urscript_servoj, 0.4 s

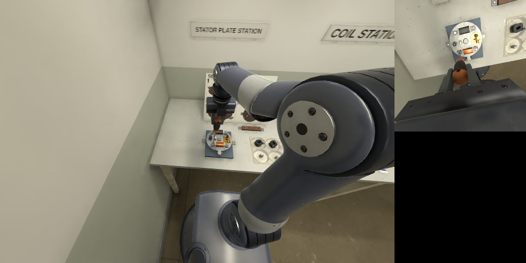R joints -17 15 91 0 74 11, 421 109 1084, -1 0 -100, 9 -100 0, 31. Torso joints 513. Base. Head 6 53. Camera 15 161 1531, 60 6 -79, 10 -100 0
servoj([-0.2902, 0.2532, 1.5945, 0.0028, 1.2990, 0.1947])
rq_move(183)
set_torso([0.513])
set_base([0.000, 0.000, 0.0000])
set_head([0.0983, 0.9184])

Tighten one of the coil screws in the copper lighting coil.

servoj([-0.2921, 0.2549, 1.5917, 0.0044, 1.2995, -0.7521])
rq_move(255)
set_head([0.0968, 0.9181])
